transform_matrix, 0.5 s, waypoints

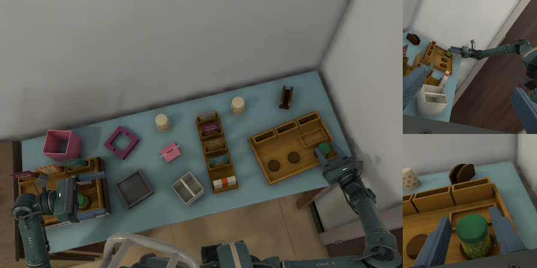R 380 -614 73, 95 14 -29, 15 -99 1, 49. L 356 104 288, -3 -100 -7, -95 1 32, 110. Base. Camera 89 -195 1236, 36 -1 -93, -23 -97 -7
right matrix: 0.285 0.147 0.947 0.380 0.056 -0.989 0.137 -0.614 0.957 0.014 -0.291 0.073; gripper: 0.049
left matrix: 0.315 -0.948 -0.034 0.356 -0.077 0.010 -0.997 0.104 0.946 0.317 -0.070 0.288; gripper: 0.110
base: 0.000 0.000 0.000

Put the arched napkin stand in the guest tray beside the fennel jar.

right matrix: 0.425 -0.041 0.904 0.457 -0.036 -0.999 -0.028 -0.600 0.904 -0.021 -0.426 0.095; gripper: 0.052
left matrix: 0.315 -0.948 -0.034 0.356 -0.077 0.010 -0.997 0.103 0.946 0.317 -0.070 0.288
